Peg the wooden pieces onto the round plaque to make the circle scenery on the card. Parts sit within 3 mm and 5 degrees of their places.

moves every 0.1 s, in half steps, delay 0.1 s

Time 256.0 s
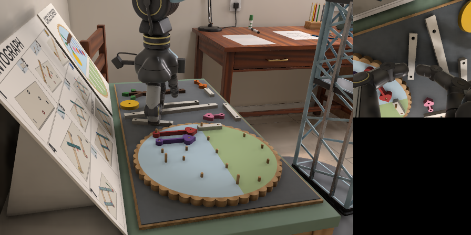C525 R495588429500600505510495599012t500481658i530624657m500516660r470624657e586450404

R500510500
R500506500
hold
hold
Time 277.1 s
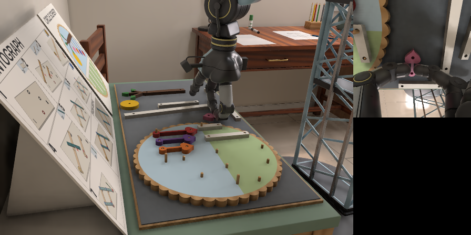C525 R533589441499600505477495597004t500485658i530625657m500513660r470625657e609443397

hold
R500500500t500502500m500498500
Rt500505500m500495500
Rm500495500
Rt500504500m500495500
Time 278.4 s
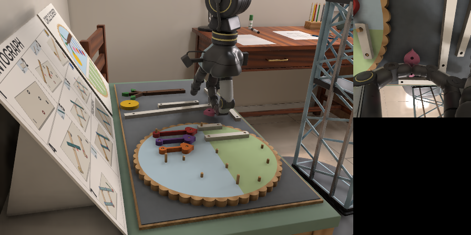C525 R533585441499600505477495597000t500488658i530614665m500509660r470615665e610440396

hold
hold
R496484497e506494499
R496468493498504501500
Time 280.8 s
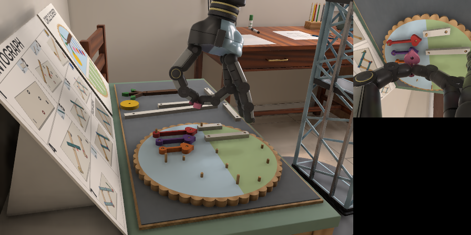C525 R518567406477595477597522492000t500488658i530610668m500509660r470609669e577395412

R484504463487554484500
R481506462489554483500
R482508464492552482500
R482510464496552480500
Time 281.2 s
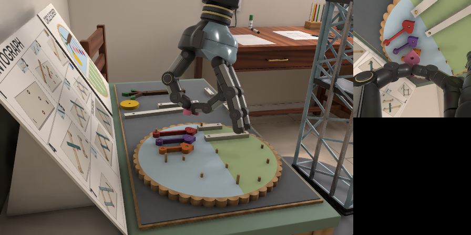C525 R514568398478595477587509452000t500488658i530610668m500509660r470609669e564392421

R483510466499550478500
R484510468501548477500
R483512466504548475500
R482516464508550473500
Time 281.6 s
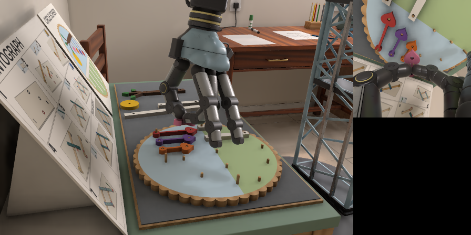C525 R510570390485598484563497423000t500488658i530610668m500509660r470609669e546395435

R483524466509550475500
R487528468509548479500
R492532477508532486500
R492532486503514494500
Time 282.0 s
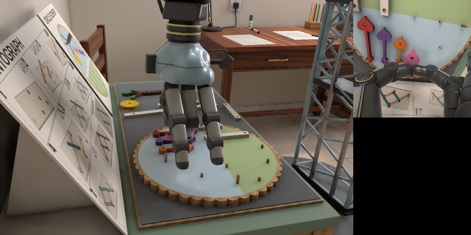C525 R507575383499600494530494405000t500488658i530610668m500509660r470609669e535408443

R496524493
hold
hold
hold
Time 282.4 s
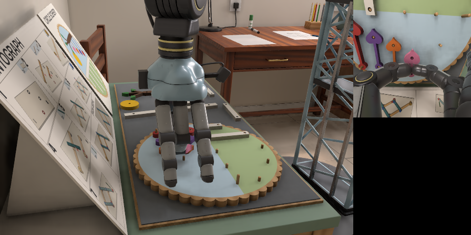C525 R506580381501600495523495403000t500488658i530610668m500509660r470609669e534414442

hold
R499500503
R497500504
R497504504
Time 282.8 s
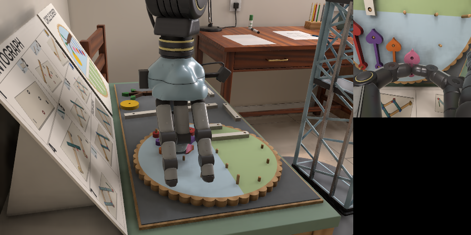C525 R506580381501600495524495403000t500488658i530610668m500509660r470609669e534414443

R499508503
R501510502
R502512499
R500512500
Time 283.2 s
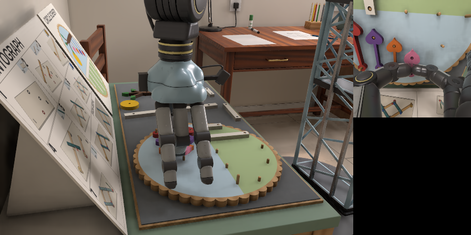C525 R506581382501600495524495403000t500488658i530610668m500509660r470609669e533415443

R500512500
R500510500
R500510500
R500510500
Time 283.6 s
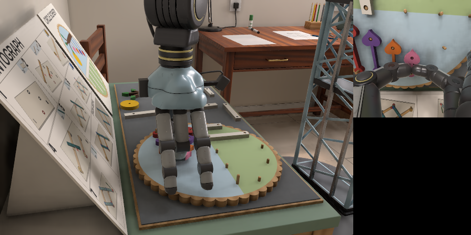C525 R506584382501600495524495403000t500488658i530610668m500509660r470609669e534418442

R501508502
R501506502
hold
hold
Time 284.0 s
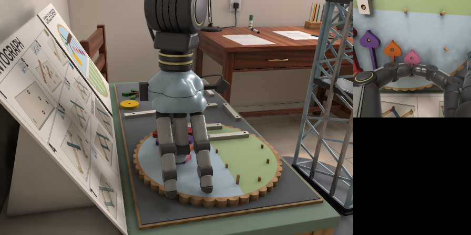C525 R506586382501600495524495403000t500488658i530610668m500509660r470609669e533419442

hold
R500500500502500499500t500502499m500498499
Rt500501500m500499500
Rt500499500i500503498m500502500r500503498
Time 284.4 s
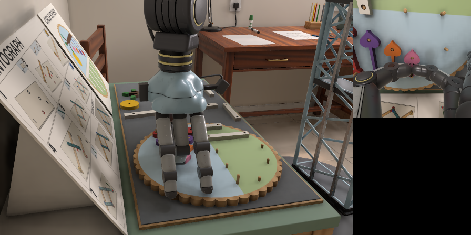C525 R506586382501600496524496403000t500488658i530610668m500509660r470609669e533420442

Rt500497500i500505496m500504500r500506496
Ri500509493r500510493
Ri500510492r500511492
Ri500509493r500509493
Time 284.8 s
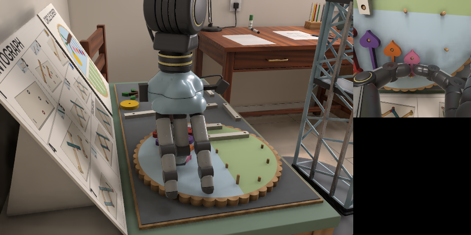C525 R506586382502600496524496403003t500485658i530616664m500512660r470616664e534420442

Ri500506495r500506495
R499490503
R497474506498500501500r500502498
R491458521495498507500t500497500i500501499m500503500
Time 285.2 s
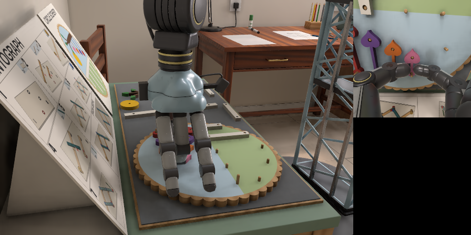C525 R506584382501600496524495403004t500485658i530623658m500513660r470623658e533419442

R485450543486496517500t500493500i500501499m500507500r500501499
R480450559482492526500t500490500m500510500
R477460570483492530500t500488501m500511500
R473468575486490528500t500488500m500512500
